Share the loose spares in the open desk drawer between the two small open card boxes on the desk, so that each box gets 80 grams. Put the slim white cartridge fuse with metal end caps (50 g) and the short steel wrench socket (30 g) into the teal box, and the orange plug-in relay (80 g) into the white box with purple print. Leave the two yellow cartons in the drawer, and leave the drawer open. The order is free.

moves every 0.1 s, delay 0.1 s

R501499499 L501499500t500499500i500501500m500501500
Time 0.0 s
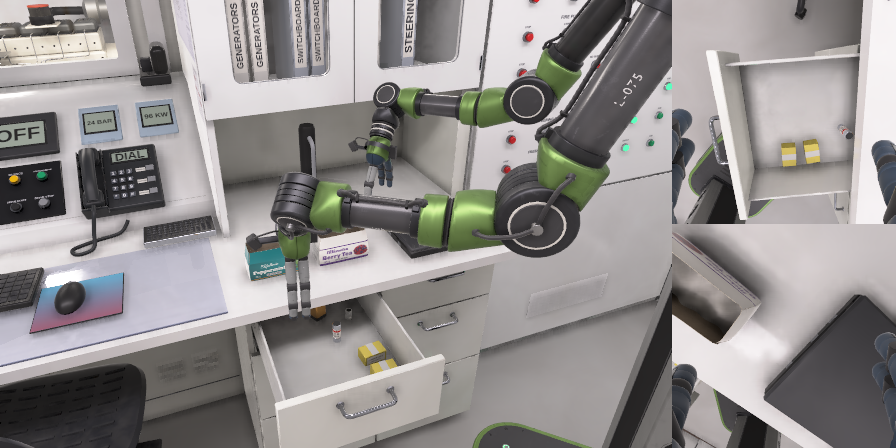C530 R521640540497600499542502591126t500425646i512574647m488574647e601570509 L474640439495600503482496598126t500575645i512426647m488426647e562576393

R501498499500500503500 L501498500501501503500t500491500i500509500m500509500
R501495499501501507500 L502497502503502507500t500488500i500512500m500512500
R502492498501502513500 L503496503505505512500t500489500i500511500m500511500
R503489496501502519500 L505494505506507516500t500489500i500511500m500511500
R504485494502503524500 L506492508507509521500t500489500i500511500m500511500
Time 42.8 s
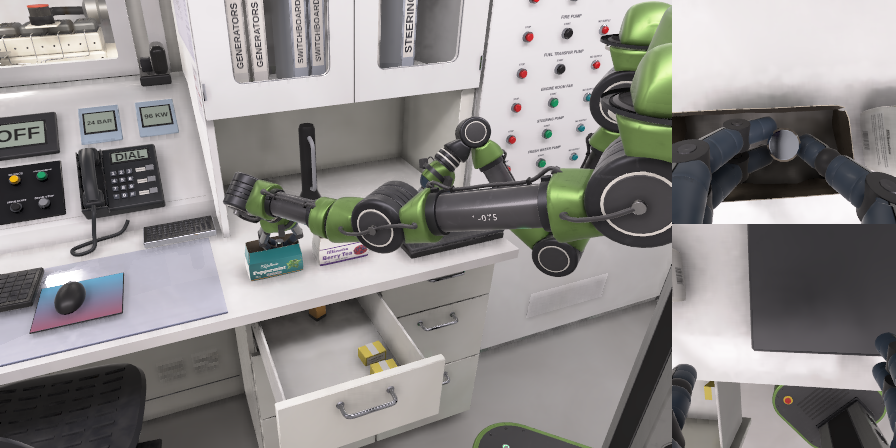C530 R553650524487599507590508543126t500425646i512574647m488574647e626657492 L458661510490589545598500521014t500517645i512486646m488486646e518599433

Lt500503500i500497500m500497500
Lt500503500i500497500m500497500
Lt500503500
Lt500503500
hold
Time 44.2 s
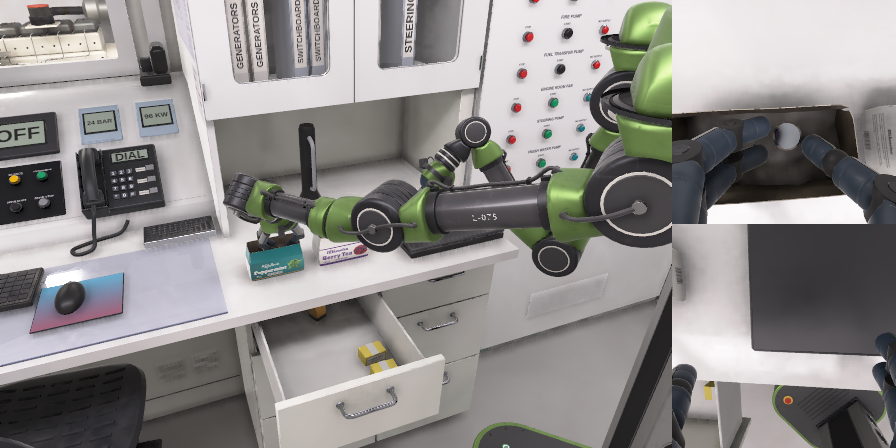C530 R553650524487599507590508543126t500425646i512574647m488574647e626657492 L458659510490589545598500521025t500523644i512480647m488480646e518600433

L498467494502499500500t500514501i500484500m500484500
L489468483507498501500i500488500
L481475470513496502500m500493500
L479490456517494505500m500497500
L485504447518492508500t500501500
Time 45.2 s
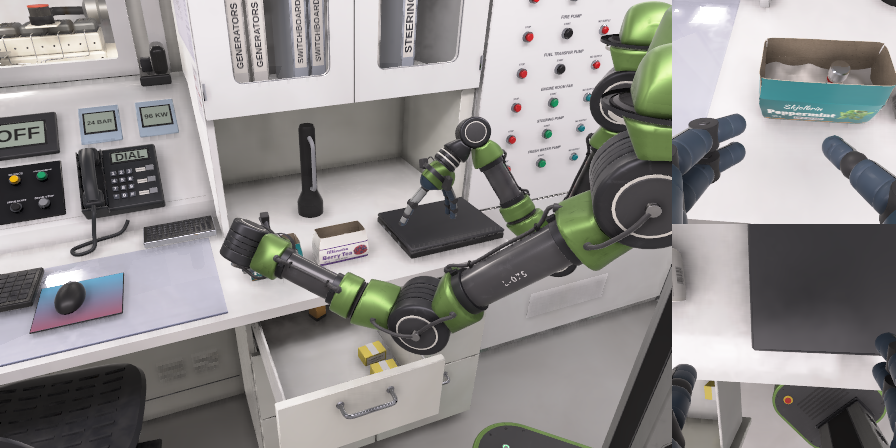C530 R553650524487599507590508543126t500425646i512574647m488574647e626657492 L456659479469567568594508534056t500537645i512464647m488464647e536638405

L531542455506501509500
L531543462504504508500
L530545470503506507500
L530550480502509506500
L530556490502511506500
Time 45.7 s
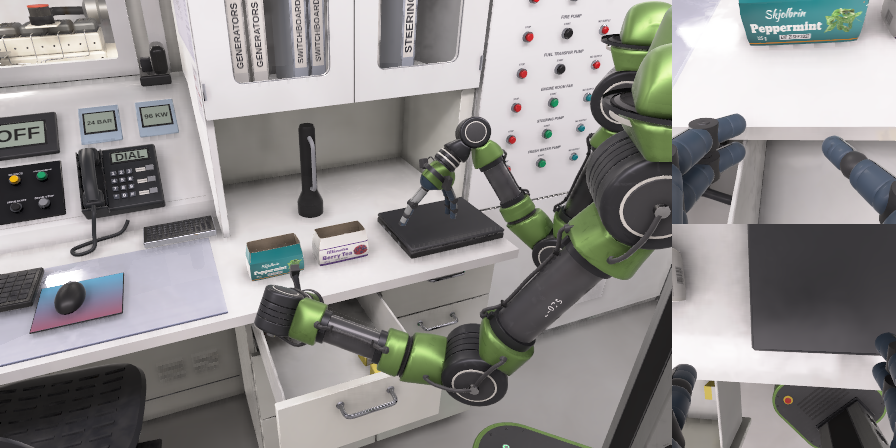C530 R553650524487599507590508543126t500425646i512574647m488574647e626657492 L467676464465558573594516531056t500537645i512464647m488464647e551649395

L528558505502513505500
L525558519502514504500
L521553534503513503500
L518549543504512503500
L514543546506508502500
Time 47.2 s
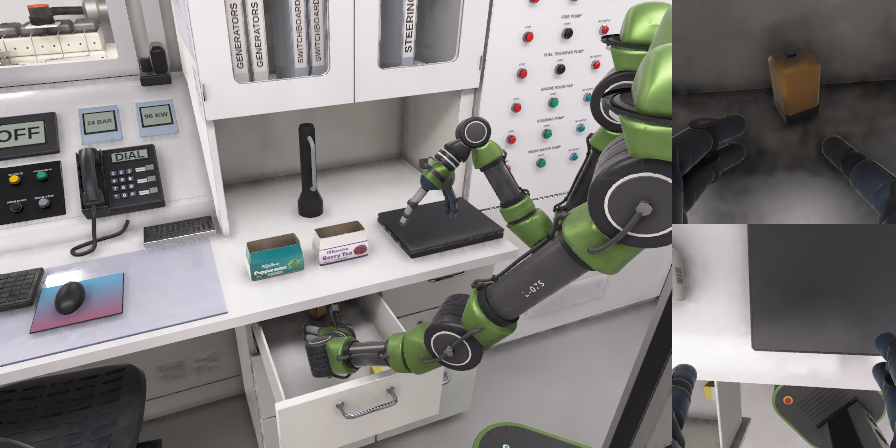C530 R553650524487599507590508543126t500425646i512574647m488574647e626657492 L483718500461539584592517535056t500537645i512464647m488464647e549645410

L503499513503488496500
L504499512502489496500
L504498511502489496500
L505498510503490496500
L505498509503490496500
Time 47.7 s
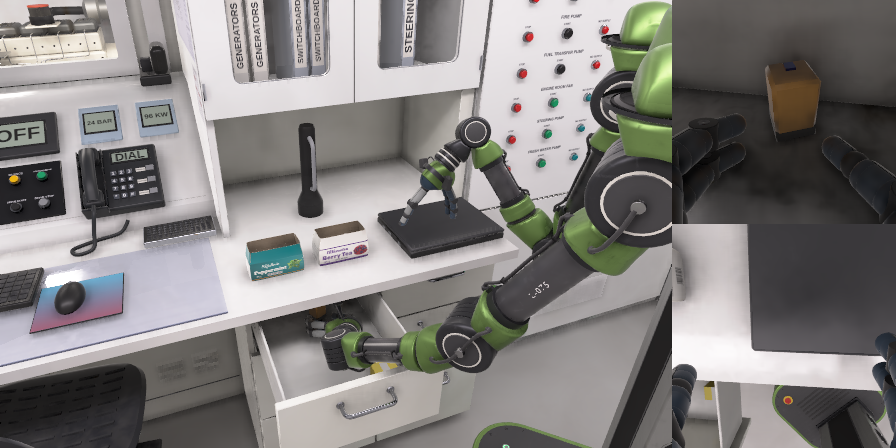C530 R553650524487599507590508543126t500425646i512574647m488574647e626657492 L484718506450538578586510550056t500537645i512464647m488464647e555647411

L503499509502492497500
L500499508501495498500
L498498506501497499500
L498498503
hold
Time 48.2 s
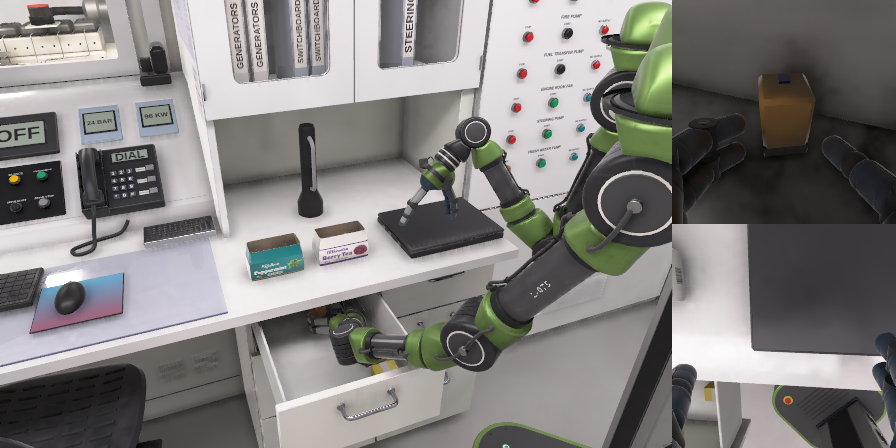C530 R553650524487599507590508543126t500425646i512574647m488574647e626657492 L484718509446539574582506557056t500537645i512464647m488464647e556647412

hold
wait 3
L499499500
hold
hold
hold
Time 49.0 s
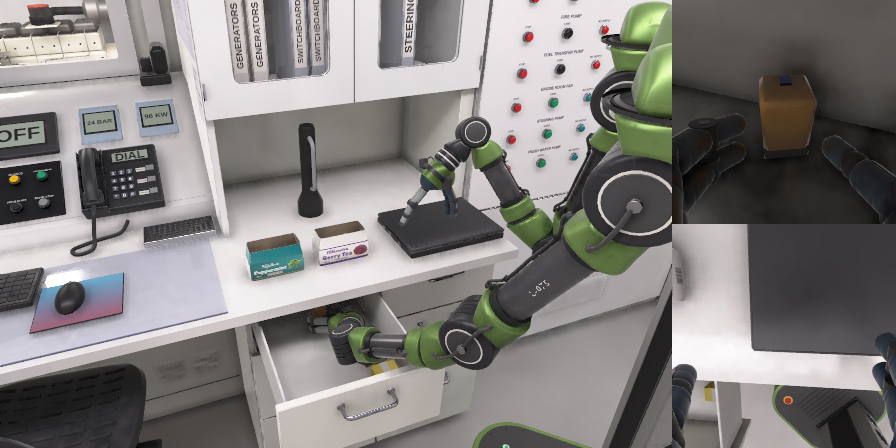C530 R553650524487599507590508543126t500425646i512574647m488574647e626657492 L483718509446538575582506557056t500537645i512464647m488464647e555647412

L498499504t500496500i500504500m500504500
L495498508501500499500t500497500i500502500m500502500
L493498510t500493499i500506499m500505499
L494499509t500498500i500502500m500502500
L496499505t500493499i500505499m500506499
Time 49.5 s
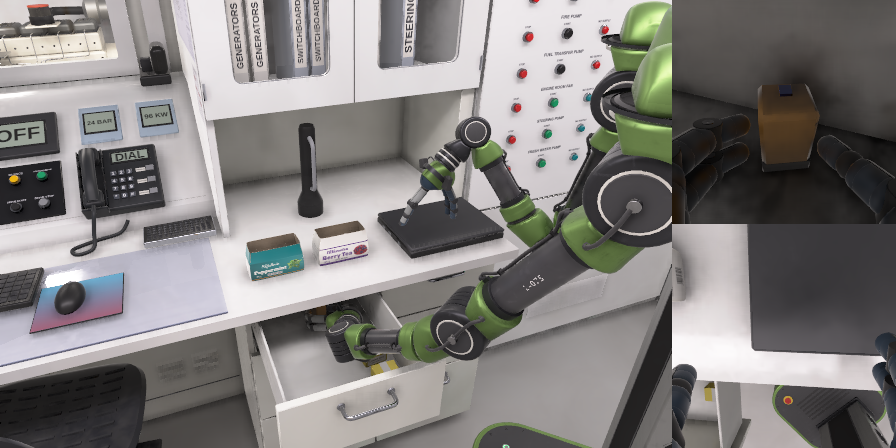C530 R553650524487599507590508543126t500425646i512574647m488574647e626657492 L481718512446538575582505557046t500532645i512469646m488468646e551643417

Lt500501500i500500501m500501500
Li500499500
Lt500497501i500503501m500503501
Lt500496501i500505500
Lt500496500m500504500
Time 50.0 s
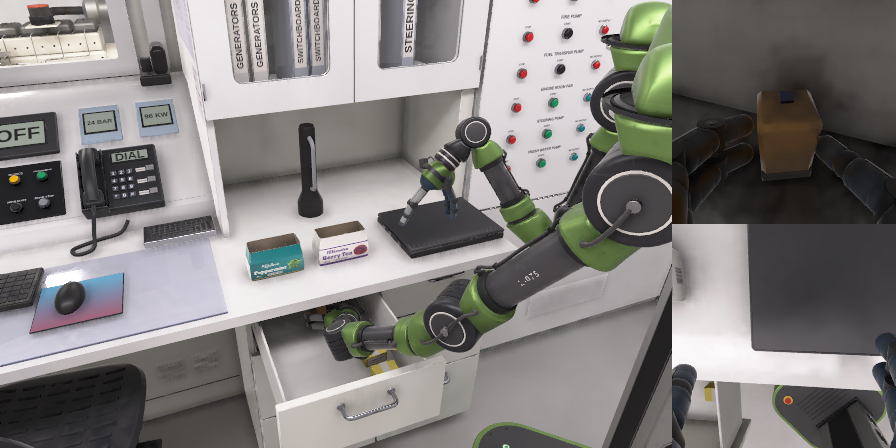C530 R553650524487599507590508543126t500425646i512574647m488574647e626657492 L481718512446538575582505557040t500529646i512472647m488472647e549642418

Lt500495500i500506500m500505500
Lt500495500i500505500m500505500
Lt500500499i500501500m500505500
Lt500501500m500505500
Lt500494498i500505498m500503499
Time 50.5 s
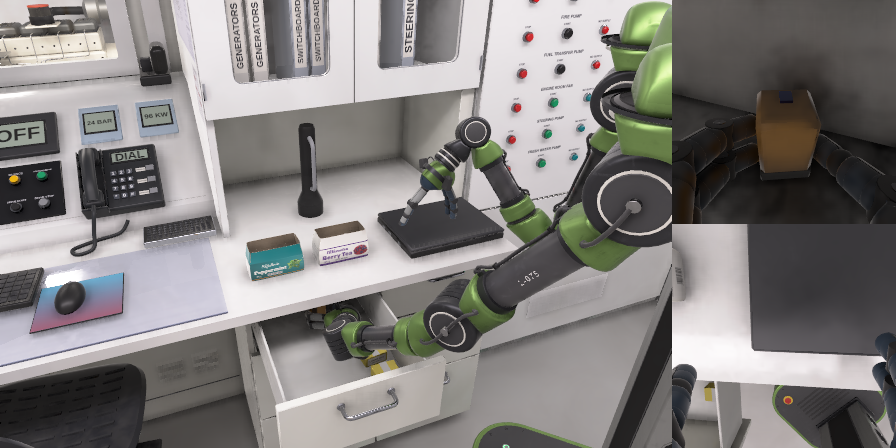C530 R553650524487599507590508543126t500425646i512574647m488574647e626657492 L481718512446538575582505557035t500527645i512474647m488477647e549642418

Lt500487497i500509498m500505498
Lt500483495i500511497m500508497
Lt500486496m500509497
Li500512497m500510497
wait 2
L503498497
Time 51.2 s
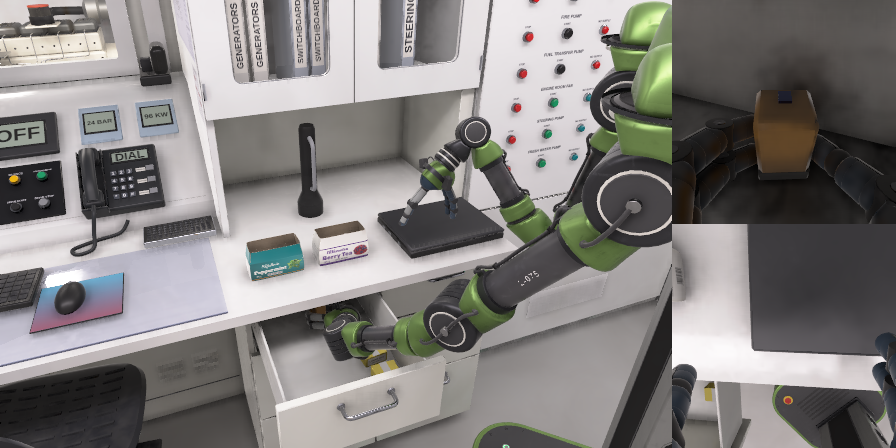C530 R553650524487599507590508543126t500425646i512574647m488574647e626657492 L481718512446538575582505557031t500524645i512475647m488476647e549642418

L505497494
L504497490500503503500
L502497487499506505500
L498497486498508508500
L497498485497510508500
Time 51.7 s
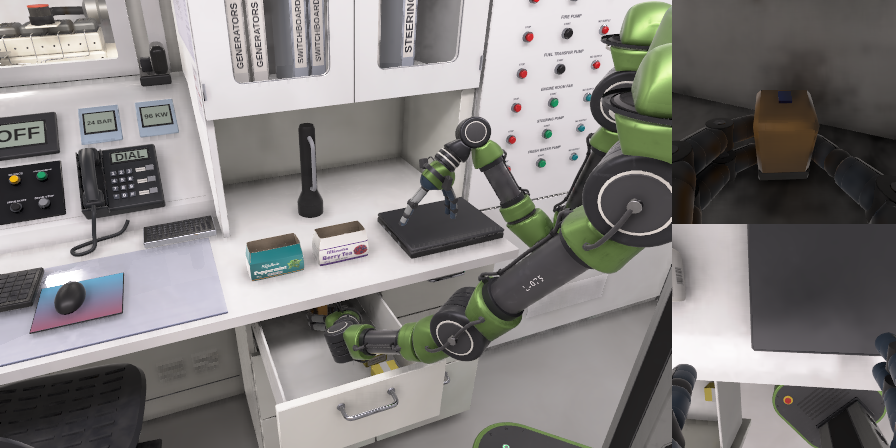C530 R553650524487599507590508543126t500425646i512574647m488574647e626657492 L482717509448537577584508553031t500524645i512475647m488477647e552645414

L496499485497511509500
L496499485497512509500
L497499485497512508500
L497498484497512508500
L499498482497513507500
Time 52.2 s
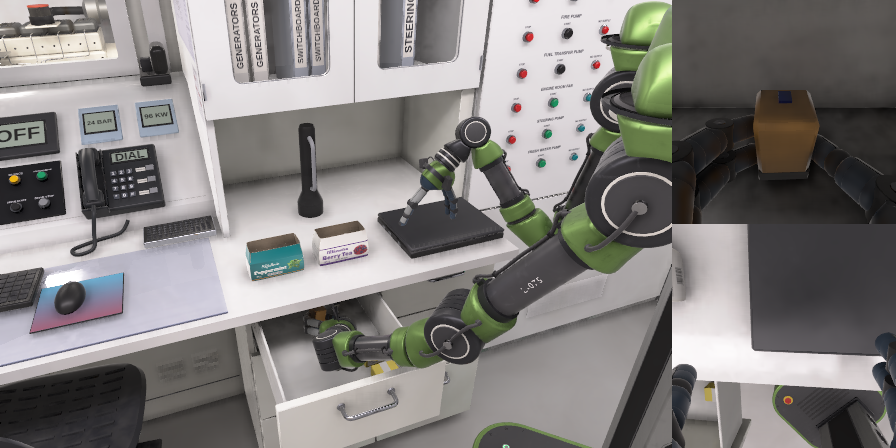C530 R553650524487599507590508543126t500425646i512574647m488574647e626657492 L480717504455534583589520540031t500524645i512475647m488477647e548643412

L499497481497513507500
L500496480497514506500
L500494479496514505500
L501491475495515504500
L502487471494516502500
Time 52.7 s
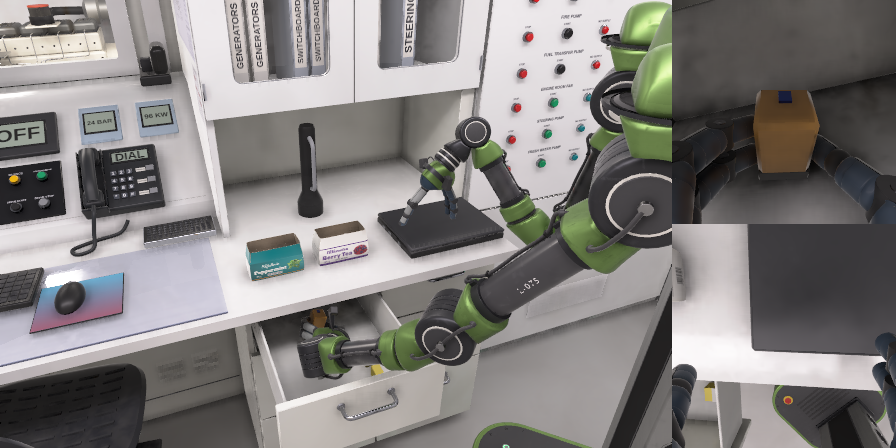C530 R553650524487599507590508543126t500425646i512574647m488574647e626657492 L480716496470535589593531519031t500524645i512475647m488477647e543642409

L502482467491514500500
L503476465489510498500
L507471462488504496500
L511467458489498494500
L516463457492491492500
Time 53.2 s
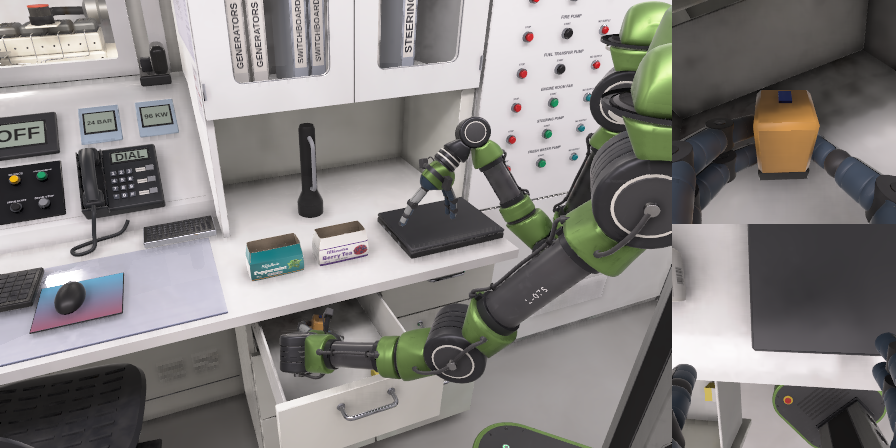C530 R553650524487599507590508543126t500425646i512574647m488574647e626657492 L481708481485548587595531500031t500524645i512475647m488477647e551648400

L520459457496486490500
L524451464500481488500
L525444474503478487500
L525438492505478488500
L523437509507479489500
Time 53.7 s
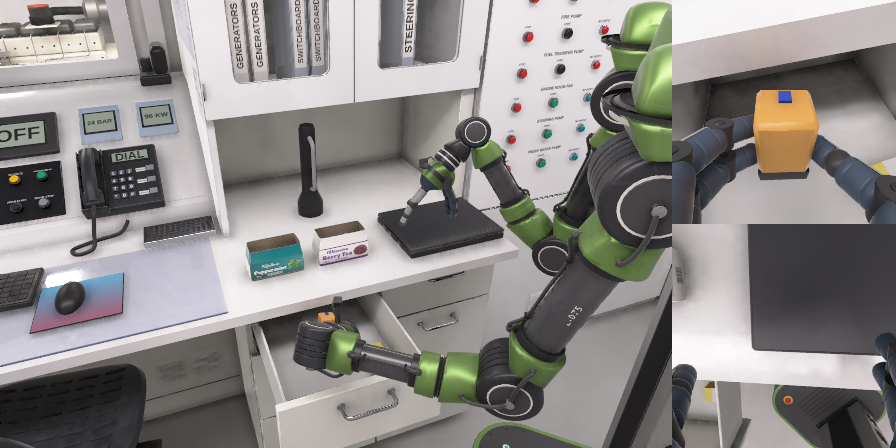C530 R553650524487599507590508543126t500425646i512574647m488574647e626657492 L489689465473555579596516522031t500524645i512475647m488477647e572656391

L519443526508482492500
L514453538508484494500
L510466549509486498500
L507477555509487500500
L505488556509488503500
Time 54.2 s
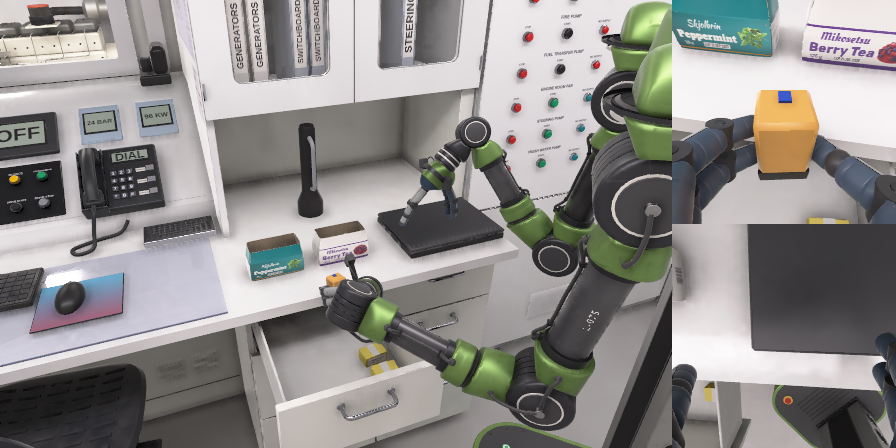C530 R553650524487599507590508543126t500425646i512574647m488574647e626657492 L495668479458550576588504546031t500524645i512475647m488477647e579657391

L503495554509489504500
L502502547508491505500
L501507538507493505500t500488497m500511497
L501513524
L501517512
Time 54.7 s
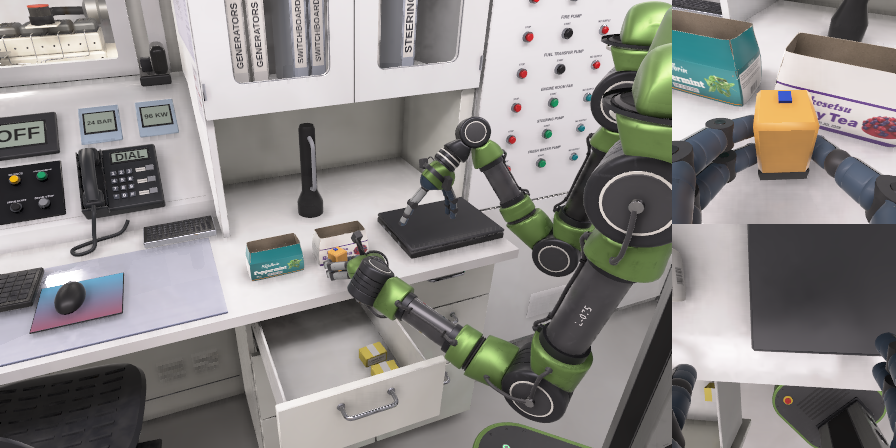C530 R553650524487599507590508543126t500425646i512574647m488574647e626657492 L496668499445540574581503559031t500524645i512475647m488477647e579657394

L501513503501499501500
L501507500
hold
hold
hold
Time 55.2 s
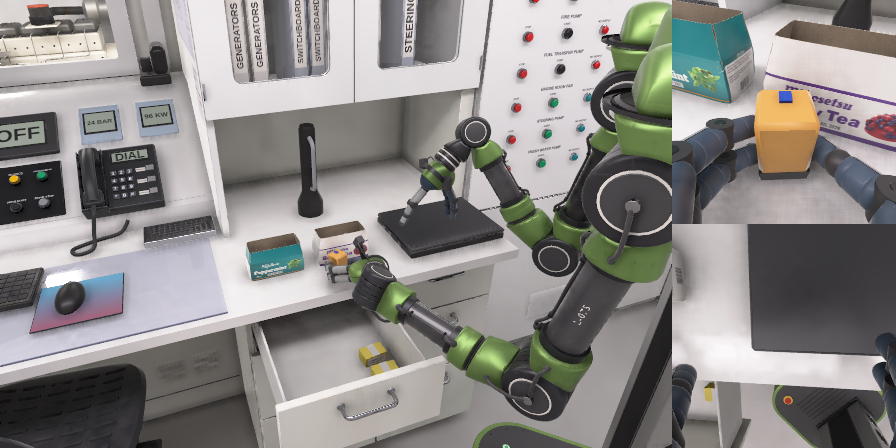C530 R553650524487599507590508543126t500425646i512574647m488574647e626657492 L496672501444538573580503560031t500524645i512475647m488477647e579657394

Lt500491498i500509498m500508498
Lt500497499i500503499m500503499
Lt500501500i500499500m500499500
Lt500502500i500498500m500498500
Lt500503500i500497500m500497500
Lt500504500i500496500m500496500
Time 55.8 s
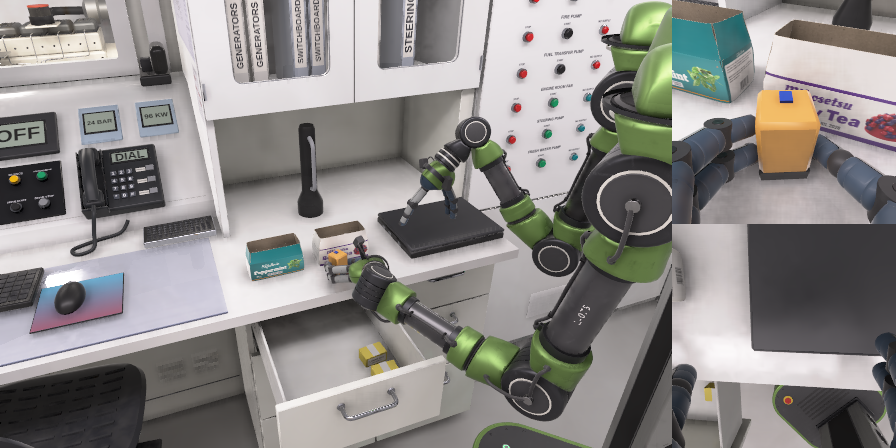C530 R553650524487599507590508543126t500425646i512574647m488574647e626657492 L496672501444538573580503560036t500527645i512473647m488475647e579657394

Lt500505500i500496500m500494500
hold
hold
Lm500499500
Lt500503500i500497500m500497500
L500498500498500498500
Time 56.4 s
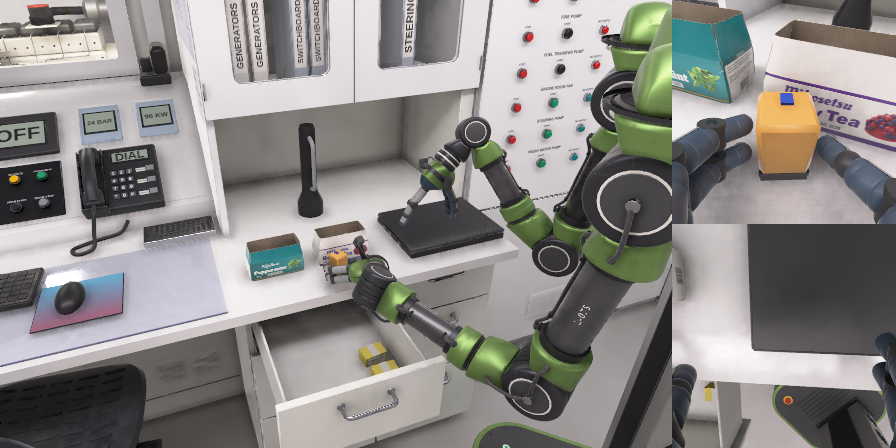C530 R553650524487599507590508543126t500425646i512574647m488574647e626657492 L496672501444538573580503560046t500532645i512469647m488469647e579657394

L500497500495500496500
L500494500491500493500
L500493500488499491500
L500491501486499488500
L500490501484499486500
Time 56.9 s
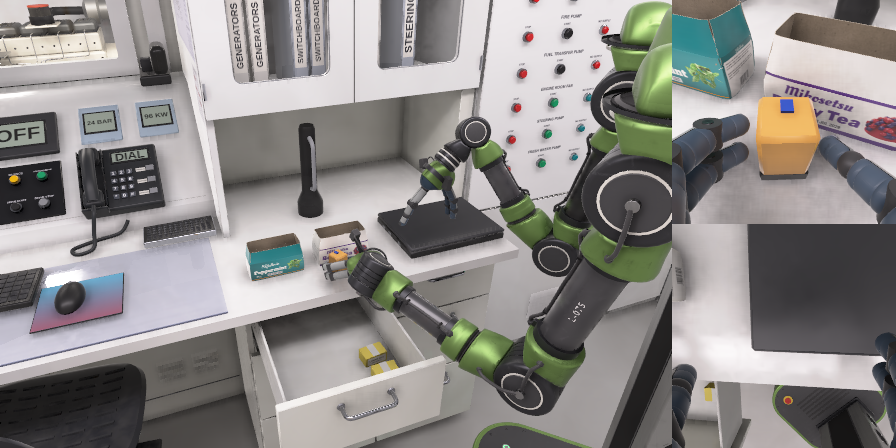C530 R553650524487599507590508543126t500425646i512574647m488574647e626657492 L496670501448553567580502560051t500535645i512467647m488467647e575656398

L499490501482499485500
L499490501481499484500
L499490501481499485500
L500490501482499485500
L500490501483499486500
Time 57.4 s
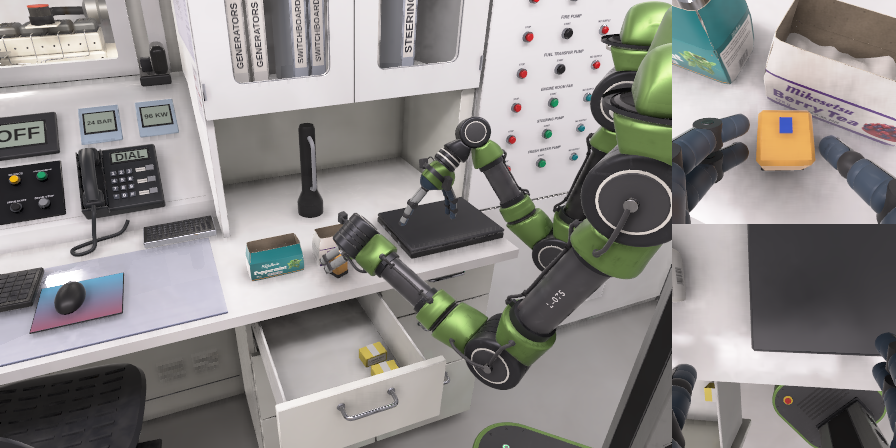C530 R553650524487599507590508543126t500425646i512574647m488574647e626657492 L496667502462578549579501561051t500535645i512467647m488466647e564651409

L499491500485499487500
L499492500487499489500
L500494500489499491500
hold
hold
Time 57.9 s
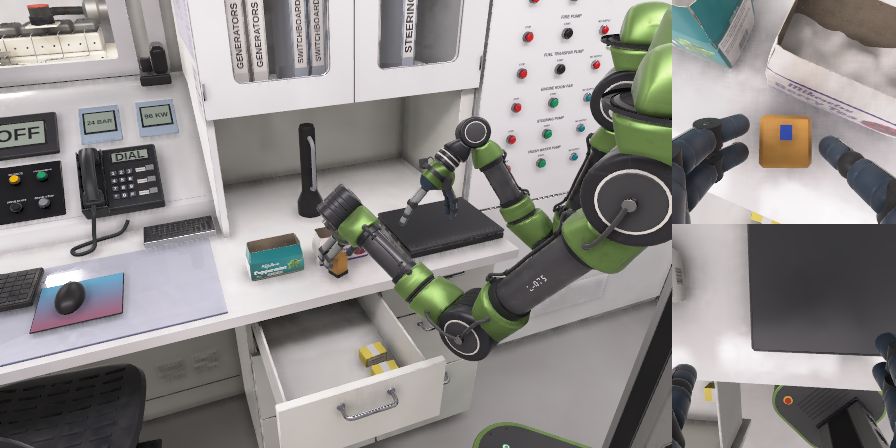C530 R553650524487599507590508543126t500425646i512574647m488574647e626657492 L495665502474591533579500562051t500535645i512467647m488466647e555645417

L501499500499500499500
hold
L500499499
L500499499
L500500500500499500500t500498500i500502500m500502500
L499502501500498500500t500494499i500505499m500505499
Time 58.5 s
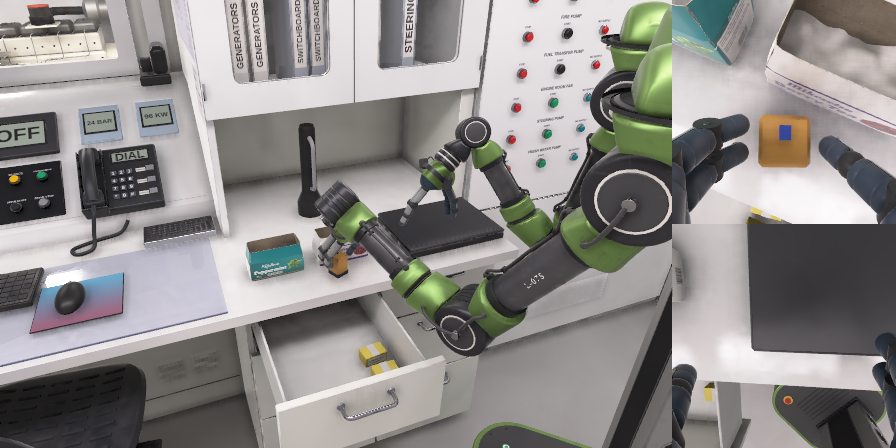C530 R553650524487599507590508543126t500425646i512574647m488574647e626657492 L495665502475591532578500562051t500534645i512467647m488467647e555645418

L499503502t500495500i500505500m500505500
Lt500495500i500505500m500505500
Lt500496500i500505500m500504500
Lt500496500i500505500m500505500
Lt500496500i500505500m500505500
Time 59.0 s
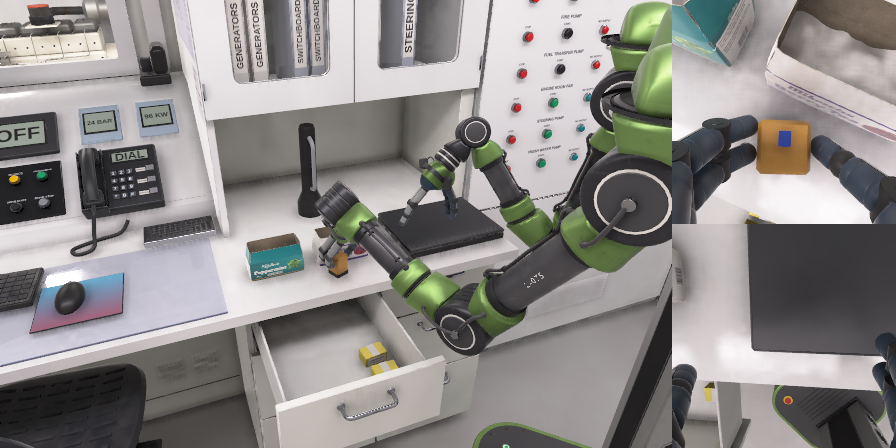C530 R553650524487599507590508543126t500425646i512574647m488574647e626657492 L495666503475591532577500563037t500527645i512474647m488473646e555644418

Lt500496500i500505500m500505500
Lt500501500i500500499m500501500
Lt500496499i500504499m500503499
Lt500490497i500507498m500506498
Lt500486495i500510497m500509497
Lt500487496i500510497
Li500511497m500510497
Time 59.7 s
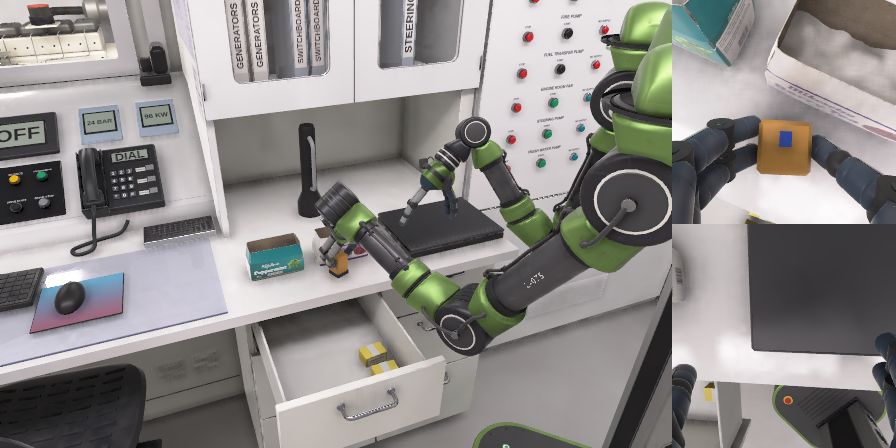C530 R553650524487599507590508543126t500425646i512574647m488574647e626657492 L495666502475591532577500563031t500525645i512476646m488476646e555644418

hold
hold
L501491499
L501482499501500501500
L502472497503501503500
L503468495506502505500
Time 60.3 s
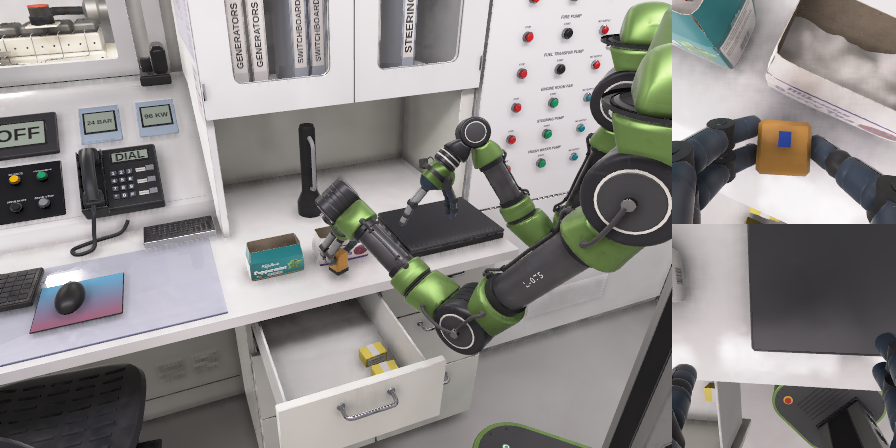C530 R553650524487599507590508543126t500425646i512574647m488574647e626657492 L495661502474591533578500563031t500524645i512476646m488476646e554644418

L505468493509504507500
L506469493512506509500
L506471496513507511500
L506470501513508511500
L504470512511511511500
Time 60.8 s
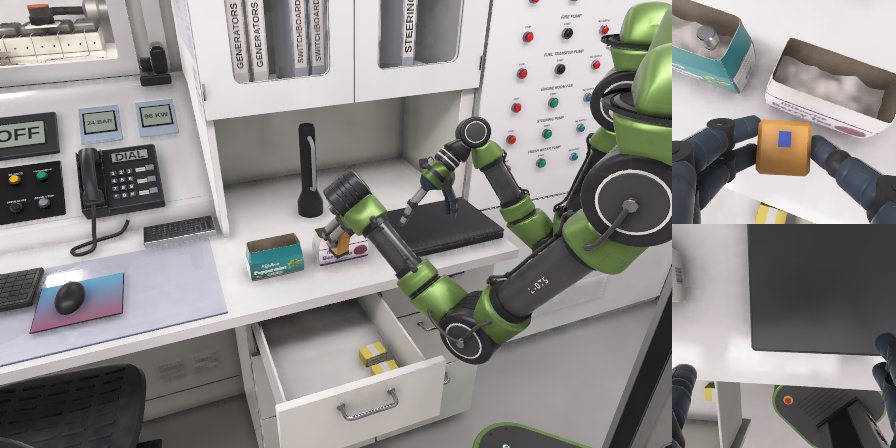C530 R553650524487599507590508543126t500425646i512574647m488574647e626657492 L497648501466580549583501557031t500524645i512476646m488476646e557647414

L503470525509514509500
L500476538501516506500
L499484544494516501500
L499491541487513497500
L500497533484510495500
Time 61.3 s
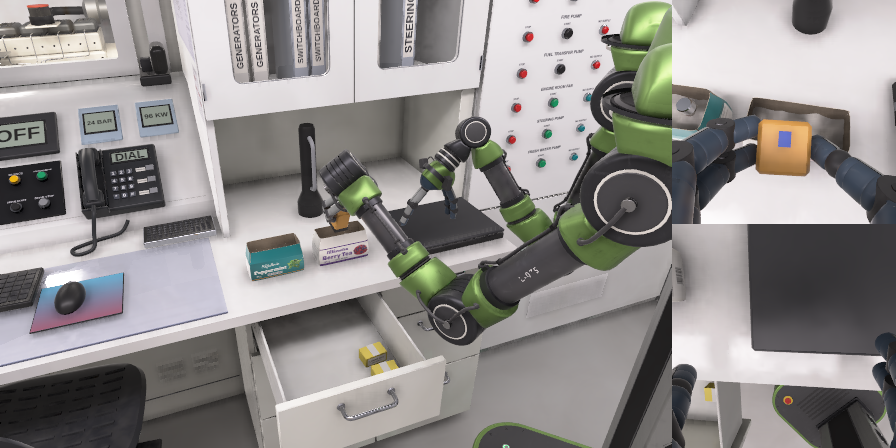C530 R553650524487599508590508543126t500425646i512574647m488574647e626657492 L497640514471577557592506540031t500524645i512476646m488476646e552642421

L501499523483507494500
L501501516484505494500
L501501510486503495500
L501501507488502496500
L502504504491502497500
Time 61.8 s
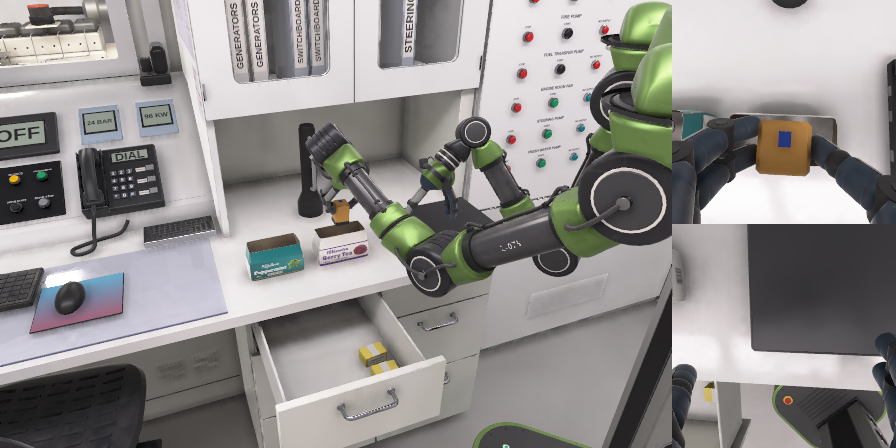C530 R553650524487599507590508543126t500425646i512574647m488574647e626657492 L497641523483591538595506529031t500524645i512476646m488476646e543625438

L502506502494501498500
L501506500
hold
hold
hold
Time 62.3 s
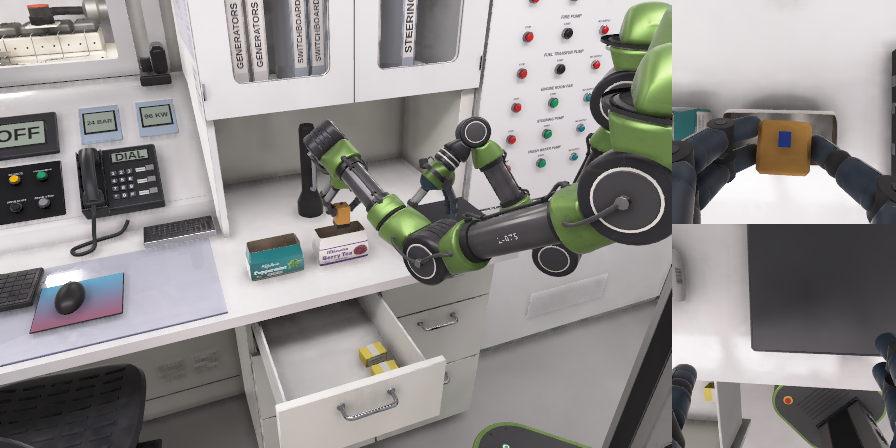C530 R553650524487599507590508543126t500425646i512574647m488574647e626657492 L498643524485593533596506528031t500524645i512476646m488476646e542623440

hold
hold
L501499498
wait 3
L500507498
L499516498
L498527497500501499500
L499532498
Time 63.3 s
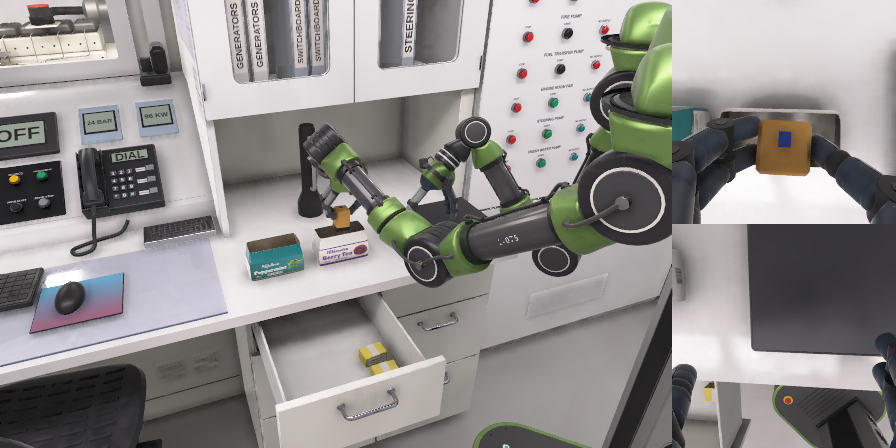C530 R553650524487599507590508543126t500425646i512574647m488574647e626657492 L497646524485593533596506528031t500524645i512476646m488476646e542624439

L499534498
L500533499
L501530499
L501525499t500492498i500508498m500508498
L501515499t500497499i500503499m500503499
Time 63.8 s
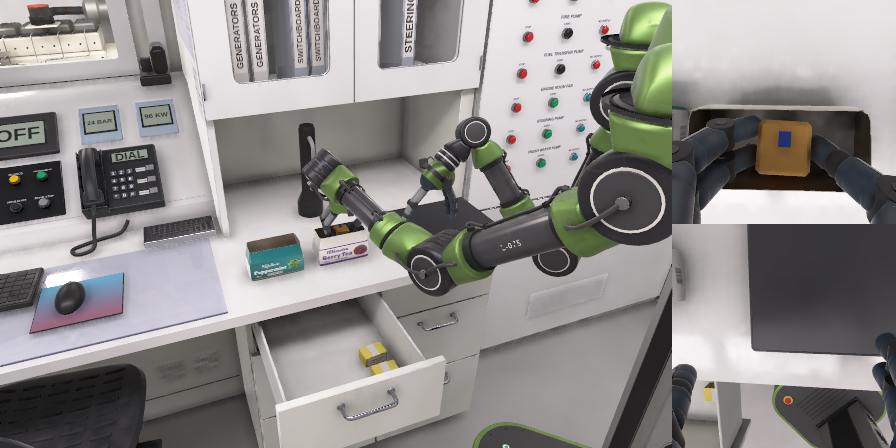C530 R553650524487599507590508543126t500425646i512574647m488574647e626657492 L497661523486593533596505527031t500524645i512476646m488476646e544627437

Lt500501500i500499500m500499500
Lt500502500i500498500m500498500
Lt500503500i500497500m500497500
Lt500503500i500496500m500496500
hold
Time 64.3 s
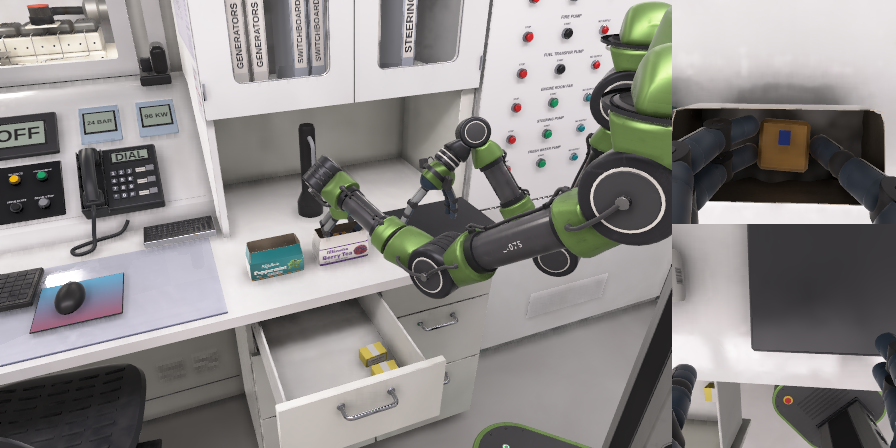C530 R553650524487599507590508543126t500425646i512574647m488574647e626657492 L497663523486593534596505527037t500528645i512473647m488474646e544628436

Lt500502500m500497500
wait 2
Lt500501501
hold
Lt500501501
Lt500501500
hold
L501495499
L501487499
L501476499
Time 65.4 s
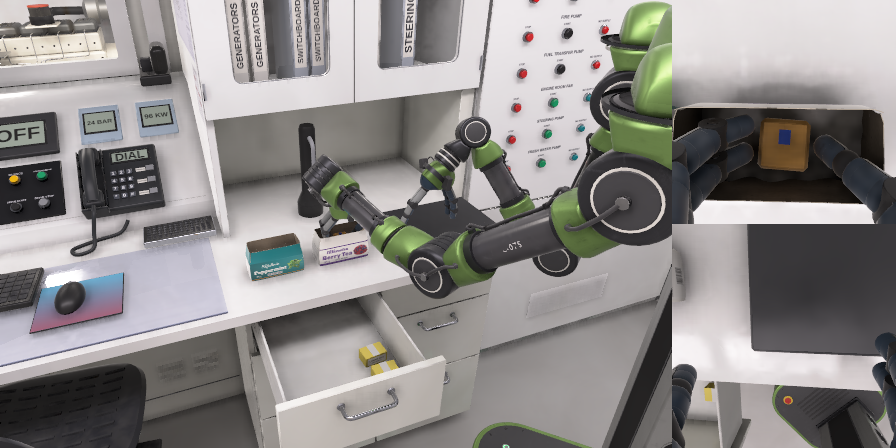C530 R553650524487599507590508543126t500425646i512574647m488574647e626657492 L497662523486593533596505527044t500531646i512470647m488470646e544628437

L500467498
L498469493504498501500
L495480484509494502500
L494495472514491503500
L493504462517488504500
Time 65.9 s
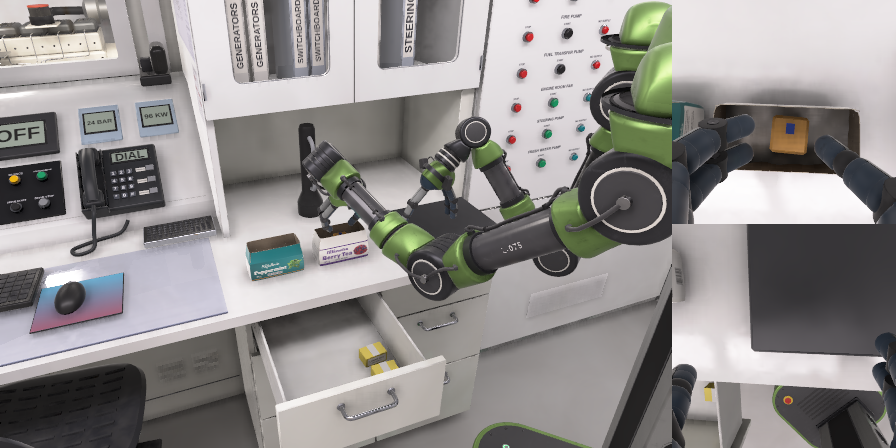C530 R553650524487599507590508543126t500425646i512574647m488574647e626657492 L496652520482590540594504533044t500531646i512470647m488470646e545631432

L493508452518487504500
L493511443518486504500
L494512436516486503500
L494513432513486502500
L494513431511486501500
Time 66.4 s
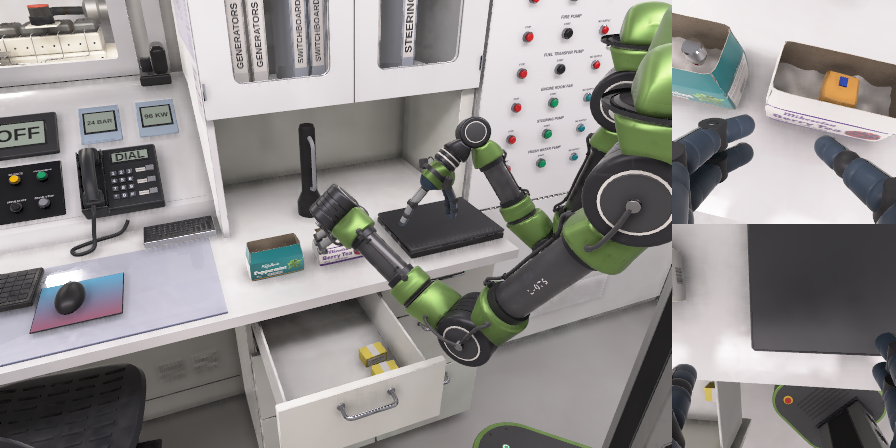C530 R553650524487599507590508543126t500425646i512574647m488574647e626657492 L492656499469578555587499549044t500531646i512470647m488470646e555646414

L495514432509486500500
L496514432507486500500
L496514432505487499500
L497513432504487498500
L497513432503487498500
